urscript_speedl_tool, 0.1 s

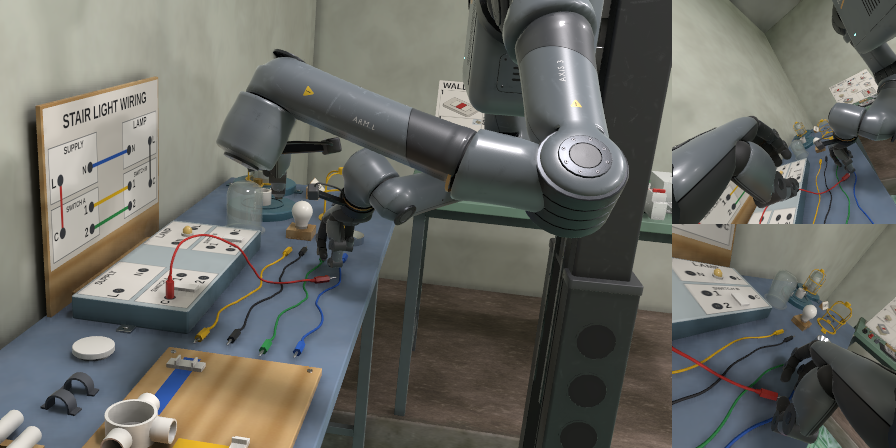R 18 479 1294, -10 99 -5, -19 3 98, 10, tips 17 28 107, 26 64 109, 6 44 75, -13 40 66. L -68 262 1045, 9 82 56, 19 54 -82, 27, tips 17 -25 123, 25 -69 125, 6 -69 125, -13 -40 67. Base. Camera 1366, 2 30 95, 100 -6 0

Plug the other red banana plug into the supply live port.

speedl(in_tool([-0.005, 0.014, 0.048, 0.04, -0.01, -0.35]), a=5) # right
rq_move(230) # right
set_thumb([0.000, 0.000, 0.000]) # right
set_index([0.000, 0.000, 0.000]) # right
set_middle([0.000, 0.000, 0.000]) # right
set_ring([0.000, 0.000, 0.000]) # right
speedl(in_tool([0.000, 0.000, 0.000, 0.00, 0.00, 0.00]), a=5) # left
rq_move(182) # left
set_thumb([0.000, 0.000, 0.000]) # left
set_index([0.000, 0.000, 0.000]) # left
set_middle([0.000, 0.000, 0.000]) # left
set_ring([0.000, 0.000, 0.000]) # left
set_base([0.000, 0.000, 0.00])
